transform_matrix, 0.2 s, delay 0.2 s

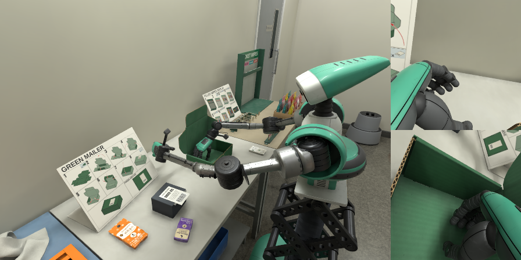R 579 -5 17, 2 -1 -100, 38 93 0, 29, tips 15 24 124, 21 66 124, 4 69 125, -12 73 121, -27 74 109. L 720 157 150, 2 -87 -49, -100 -3 0, 60, tips 15 -9 125, 21 -84 125, 4 -84 126, -12 -85 122, -28 -87 109. Base. Camera 54 990 758, 46 -78 -43, -86 -50 -1
right matrix: -0.926 0.378 0.016 0.579 0.378 0.926 -0.007 -0.005 -0.018 -0.001 -1.000 0.017; gripper: 0.029; thumb: 0.015 0.024 0.124; index: 0.021 0.066 0.124; middle: 0.004 0.069 0.125; ring: -0.012 0.073 0.121; little: -0.027 0.074 0.109
left matrix: 0.017 -1.000 0.024 0.720 -0.490 -0.029 -0.871 0.157 0.872 0.003 -0.490 0.150; gripper: 0.060; thumb: 0.015 -0.009 0.125; index: 0.021 -0.084 0.125; middle: 0.004 -0.084 0.126; ring: -0.012 -0.085 0.122; little: -0.028 -0.087 0.109
base: 0.000 0.000 0.000

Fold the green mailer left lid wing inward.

right matrix: -0.925 0.380 0.011 0.579 0.380 0.925 -0.006 -0.006 -0.012 -0.002 -1.000 0.002; gripper: 0.032; index: 0.021 0.070 0.125; middle: 0.004 0.071 0.125; little: -0.028 0.074 0.109
left matrix: 0.020 -1.000 0.023 0.721 -0.490 -0.030 -0.871 0.143 0.872 0.006 -0.490 0.148; index: 0.021 -0.083 0.125
